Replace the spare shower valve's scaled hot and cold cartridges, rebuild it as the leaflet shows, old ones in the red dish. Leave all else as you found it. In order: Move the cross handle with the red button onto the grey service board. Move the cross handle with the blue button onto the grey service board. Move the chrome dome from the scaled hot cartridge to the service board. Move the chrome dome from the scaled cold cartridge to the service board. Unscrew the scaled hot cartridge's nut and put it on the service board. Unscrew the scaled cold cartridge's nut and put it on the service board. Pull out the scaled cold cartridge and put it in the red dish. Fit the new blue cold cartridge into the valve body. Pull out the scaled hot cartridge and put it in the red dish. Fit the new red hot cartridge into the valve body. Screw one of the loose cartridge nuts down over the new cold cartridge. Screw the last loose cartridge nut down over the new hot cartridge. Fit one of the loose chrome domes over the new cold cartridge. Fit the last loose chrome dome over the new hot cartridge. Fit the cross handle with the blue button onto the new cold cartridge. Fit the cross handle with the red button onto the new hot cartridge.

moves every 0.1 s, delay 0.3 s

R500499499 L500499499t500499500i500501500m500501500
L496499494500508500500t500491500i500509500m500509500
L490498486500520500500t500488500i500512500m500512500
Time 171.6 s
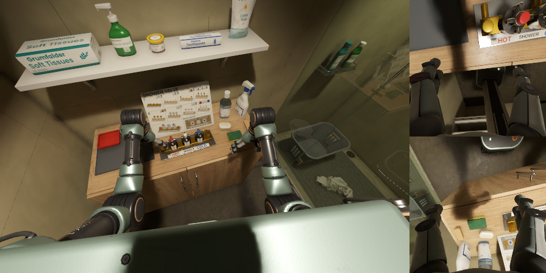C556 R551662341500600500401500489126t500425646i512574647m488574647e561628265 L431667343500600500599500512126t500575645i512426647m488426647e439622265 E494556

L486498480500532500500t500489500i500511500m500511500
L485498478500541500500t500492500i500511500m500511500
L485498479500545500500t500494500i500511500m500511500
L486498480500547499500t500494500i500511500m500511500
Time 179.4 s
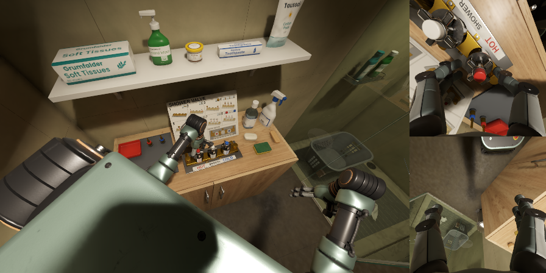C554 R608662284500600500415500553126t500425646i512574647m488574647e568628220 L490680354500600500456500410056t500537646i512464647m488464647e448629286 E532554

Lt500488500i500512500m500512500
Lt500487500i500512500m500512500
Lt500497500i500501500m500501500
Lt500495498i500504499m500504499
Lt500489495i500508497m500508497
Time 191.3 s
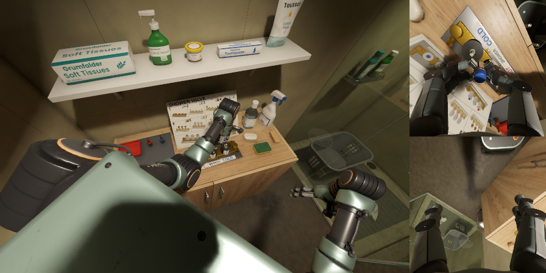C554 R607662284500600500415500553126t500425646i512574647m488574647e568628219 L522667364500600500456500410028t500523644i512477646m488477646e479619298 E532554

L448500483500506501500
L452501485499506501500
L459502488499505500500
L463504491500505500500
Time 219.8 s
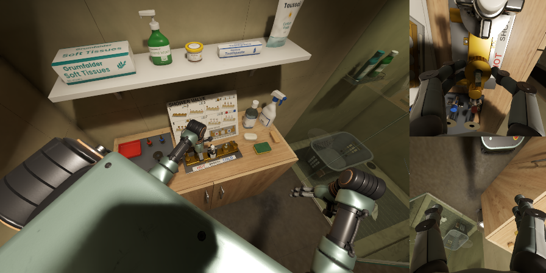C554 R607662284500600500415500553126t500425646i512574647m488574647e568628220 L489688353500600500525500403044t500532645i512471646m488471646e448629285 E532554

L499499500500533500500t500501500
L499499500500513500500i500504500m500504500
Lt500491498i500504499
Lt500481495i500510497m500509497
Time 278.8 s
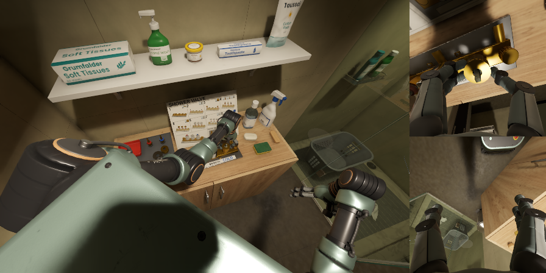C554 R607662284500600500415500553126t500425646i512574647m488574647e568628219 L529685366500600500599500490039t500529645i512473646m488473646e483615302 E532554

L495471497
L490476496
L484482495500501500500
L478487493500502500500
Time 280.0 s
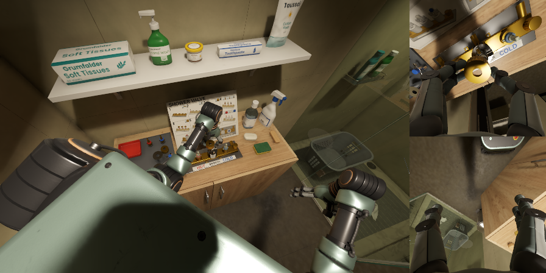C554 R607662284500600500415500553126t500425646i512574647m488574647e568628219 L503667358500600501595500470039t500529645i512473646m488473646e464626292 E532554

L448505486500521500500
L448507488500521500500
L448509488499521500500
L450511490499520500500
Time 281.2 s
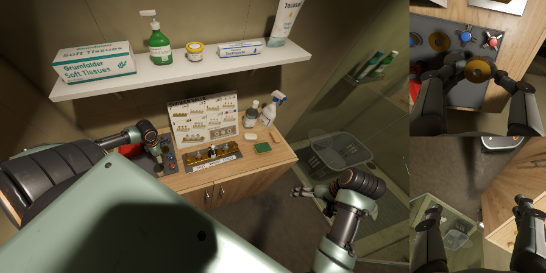C554 R608662285500600500415500553126t500425646i512574647m488574647e569628220 L434680343500600500536500407039t500529645i512473646m488473646e384587292 E532554

L479516496
L486519497
L493522497
L497523498
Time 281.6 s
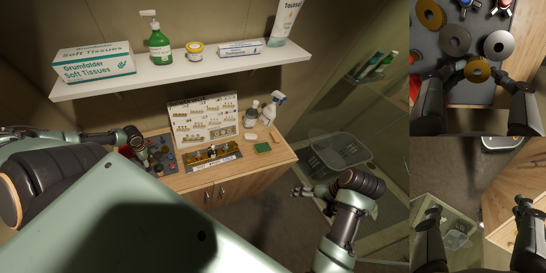C554 R608662285500600500415500553126t500425646i512574647m488574647e569628220 L422686341500600499529499404039t500529645i512473646m488473646e380577295 E532554

L500520498
L501513499t500484496i500513497m500513497
L501506499t500495499i500505499m500505499
L501501499501500500500t500501500i500499500m500499500
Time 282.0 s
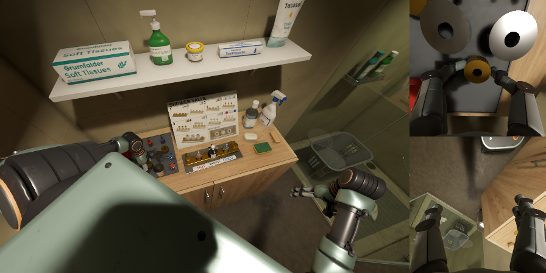C554 R608662285500600500415500553126t500425646i512574647m488574647e569628220 L419696341500600499529499404039t500529645i512473646m488473646e384590286 E532554

Lt500502500i500498500m500498500
Lt500503500i500497500m500497500
Lt500504500i500496500m500496500
Lt500504500i500495500m500495500
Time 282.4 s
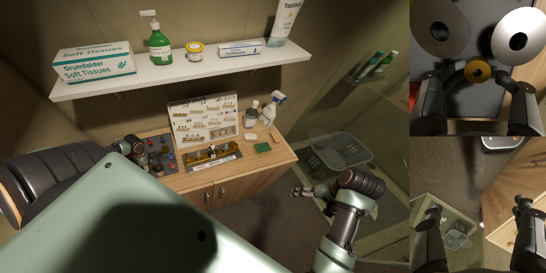C554 R608662285500600500415500553126t500425646i512574647m488574647e569628220 L419699341500600500529500404042t500531645i512472646m488472646e386595284 E532554

hold
hold
hold
hold
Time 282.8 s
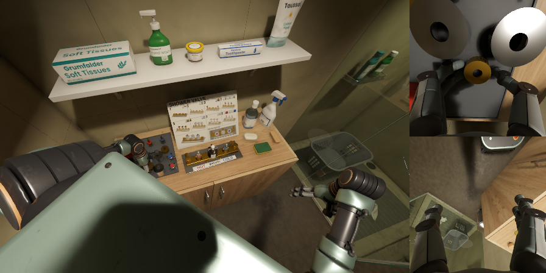C554 R608662285500600500415500553126t500425646i512574647m488574647e569628220 L419699341500600500529500404051t500535645i512467646m488467646e386595284 E532554

Li500499500
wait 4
L501499498
hold
hold
hold
L500490499
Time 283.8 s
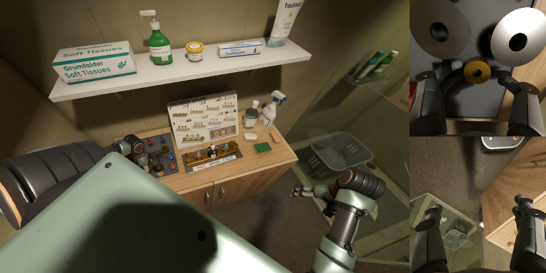C554 R608662285500600500415500553126t500425646i512574647m488574647e569628220 L419699341500600500529500404053t500536645i512465646m488466646e386595283 E532554

L500480499
L500471499
L500467499
L500471499
L501478498
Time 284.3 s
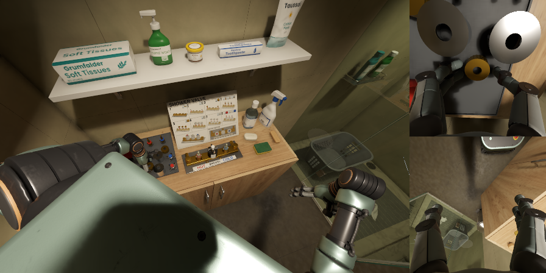C554 R608662285500600500415500553126t500425646i512574647m488574647e569628220 L419695341500600500529500404053t500536645i512465646m488466646e384590286 E532554

L502487498
hold
hold
hold
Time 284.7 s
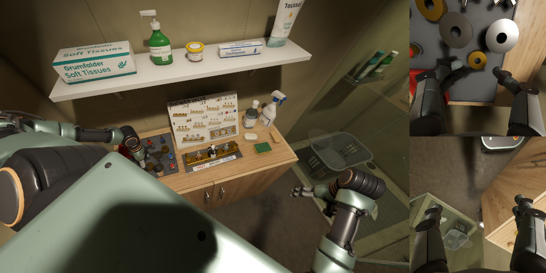C554 R608662285500600500415500553126t500425646i512574647m488574647e569628220 L419683341500600501529501404053t500536645i512465646m488466646e381566303 E532554

hold
hold
L499498499
hold
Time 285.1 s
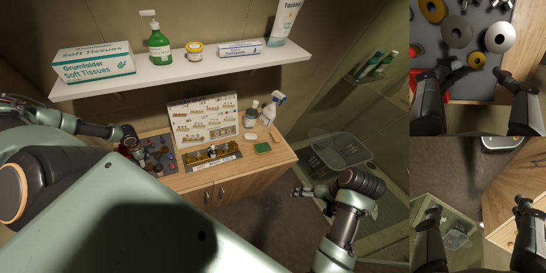C554 R608662284500600500415500553126t500425646i512574647m488574647e568628220 L419682341500600500529500404053t500536645i512465646m488466646e382561307 E532554

hold
hold
hold
Lt500501501i500499501m500499501
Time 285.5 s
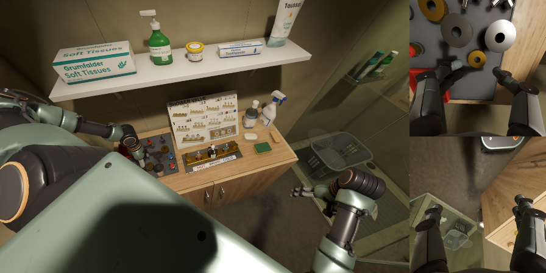C554 R608662284500600500415500553126t500425646i512574647m488574647e568628220 L419682341500600500529500404053t500536645i512465646m488466646e383559309 E532554

Lt500508502i500492502m500492502
Lt500517504i500482503m500479503
Lt500532501i500468501m500472501
Lt500530498i500470498m500474498
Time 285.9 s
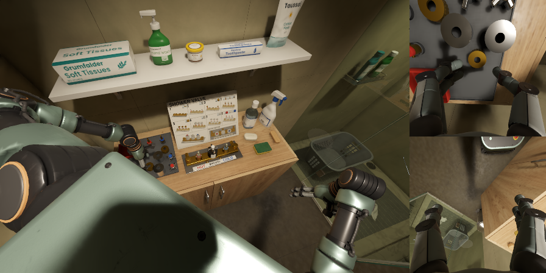C554 R608662284500600500415500553126t500425646i512574647m488574647e569628220 L419682341500600500529500404054t500536645i512465646m488465647e384560310 E532554

Li500480497m500480497
Lt500509497
Lt500504499
hold
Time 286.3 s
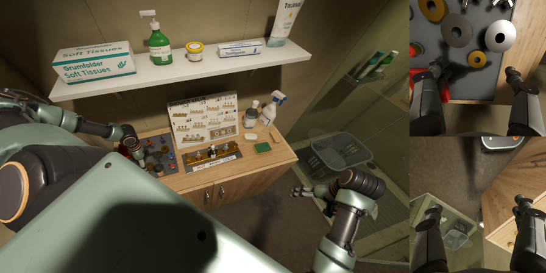C554 R608662284500600500415500553126t500425646i512574647m488574647e569628220 L419682341500600500529500404112t500566648i512435649m488438649e383559309 E532554

L503498498t500493500i500505500m500506500
L511496500t500488500i500511500m500512500
L521494502t500489500i500511500m500511500
L533491503t500491499i500510499m500510499
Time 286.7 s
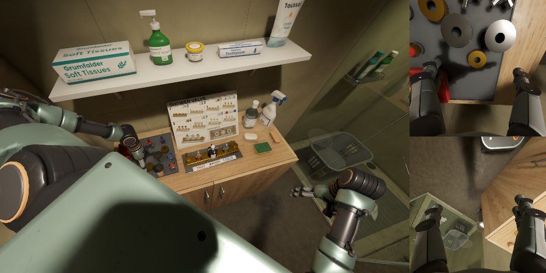C554 R608662285500600500415500553126t500425646i512574647m488574647e569628220 L419682341500600500529500404126t500575646i512427647m488426647e384560309 E532554

L544489504t500493499i500510499m500511499
L549489506t500494500i500510500m500511500
L553488507t500494500i500512500m500512500
L553488507t500493500i500512497m500513495
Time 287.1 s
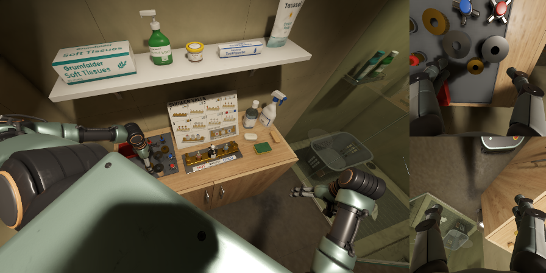C554 R608662284500600500415500553126t500425646i512574647m488574647e569628220 L428680342500600500529500404105t500562646i512440647m488440647e381575297 E532554

L554488507t500492500i500511494m500512492
L552488506500499501500t500492500i500513486m500513485
L551489506t500492497i500512487m500511488
L551491507t500491494i500511491m500510493
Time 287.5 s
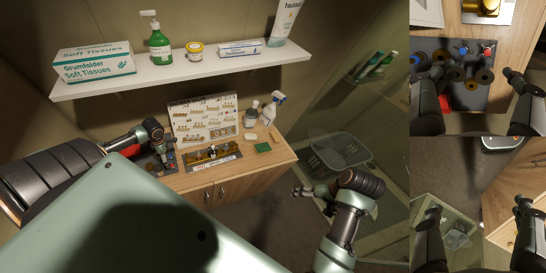C554 R608662285500600500415500553126t500425646i512574647m488574647e569628220 L449676345501600500529500404082t500554646i512454646m488455645e395605288 E532554

L552492509t500491490i500510496m500510498
L552494511t500487487i500506499m500505500
L551496512t500489490i500505500m500505500
L551497514t500492494i500504500m500503500
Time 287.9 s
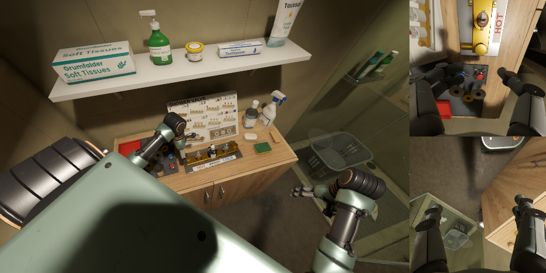C554 R608662285500600500415500553126t500425646i512574647m488574647e568628220 L471672349500600500530500405056t500543643i512470632m488471631e424624286 E532554

L551498515t500495498
L551499515501499499500t500495500
L550499515t500494500
L547499515t500495499i500501499m500501499
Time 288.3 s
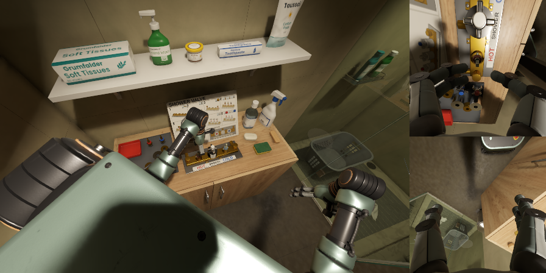C554 R607662284500600500415500553126t500425646i512574647m488574647e568628220 L496670355500600499530499405033t500528629i512478631m488478631e458627290 E532554

L546500514t500499500i500501500m500501500
L538502511i500501500m500501500
L528505508t500500501i500499500m500500501
L517509505t500499500i500499500m500499500
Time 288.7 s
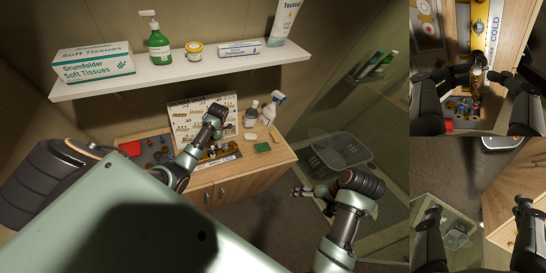C554 R607662284500600500415500553126t500425646i512574647m488574647e568628219 L515670361500600499531500405027t500523629i512479631m488479631e473623295 E532554

L509510503
L503506500
hold
hold
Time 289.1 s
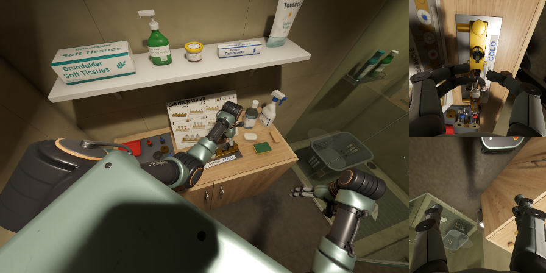C554 R607662284500600500415500553126t500425646i512574647m488574647e567628219 L528673365500600500531500405026t500523630i512479630m488479631e482617300 E532554

L500506500500500500500
L500515500
L499523500
L499527500
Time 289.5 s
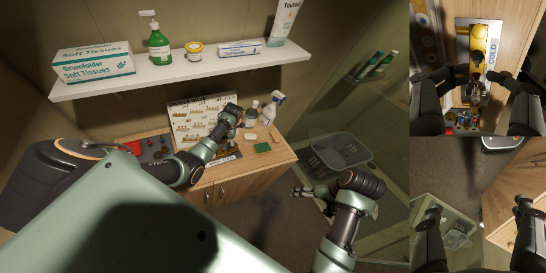C554 R607662284500600500415500553126t500425646i512574647m488574647e568628219 L530675366500600500531500405026t500522629i512479630m488479631e483616301 E532554

L499526499
L499520499
L499515499
L499510499
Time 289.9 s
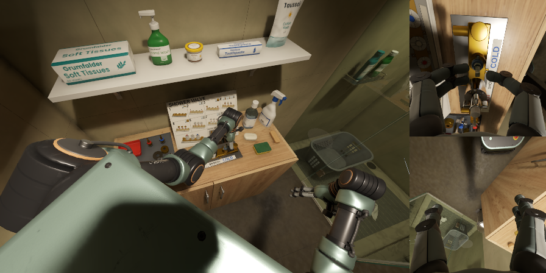C554 R607662284500600500415500553126t500425646i512574647m488574647e568628219 L530684366500600500531500405026t500522629i512479630m488479631e483615302 E532554

L499504499
hold
L499500499t500496500i500504500m500504500
Lt500495500
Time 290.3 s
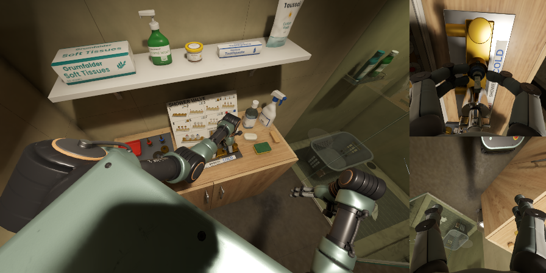C554 R607662284500600500415500553126t500425646i512574647m488574647e568628219 L530691366500600500531500405026t500522629i512479630m488479631e484614303 E532554

Li500505500m500505500
Lt500500501i500504500m500504500
Lt500502500i500504500m500500501
Lt500500499i500501500m500501500
